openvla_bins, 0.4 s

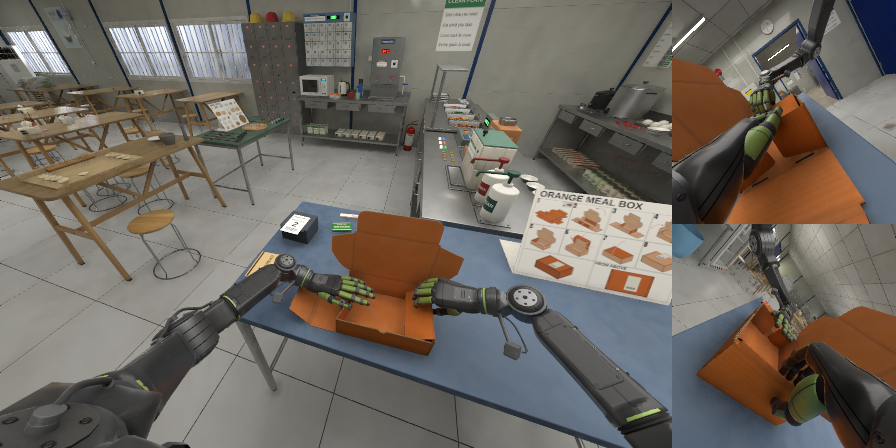R 249 232 622, -31 51 81, -89 -46 -5, 34, tips 15 23 124, 21 71 125, 4 72 125, -12 69 122, -27 71 109. L 25 259 675, 53 79 30, -80 34 49, 27, tips 51 -105 75, 26 -141 101, 4 -153 102, -17 -145 98, -40 -122 86. Base. Camera 626, 0 -79 -61

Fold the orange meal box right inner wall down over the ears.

130 135 137 134 171 94 42 127 130 128 128 127 128 128 126 129 128 127 128 128 128 128 128 128 128 128 128 128 72 128 128 128 128 128 128 128 128 128 128 128 128 128 126 126 128 128 128
